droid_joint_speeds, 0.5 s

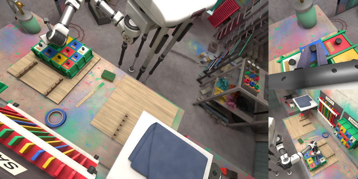R joints 69 111 -93 113 -117 109 119, 708 -269 1033, 11 -79 -60, -99 -14 0, 16. Torso joints 614. Base. Camera 748 466 1753, -38 -16 -91, -78 59 22

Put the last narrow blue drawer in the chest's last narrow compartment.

[-0.02, -0.03, -0.09, 0.02, -0.03, -0.04, 0.06, 0.73, 0.000, 0.000, 0.000, 0.000]
